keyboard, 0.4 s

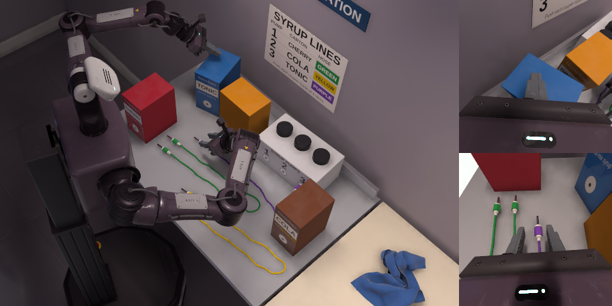R -48 1645 1236, -61 60 52, 65 0 76, 40. L -13 1463 1510, 76 64 -1, -1 0 -100, 0. Base. Camera 1704, 2 81 58, 100 -2 0

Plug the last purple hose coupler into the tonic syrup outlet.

R> a11 f20 w14
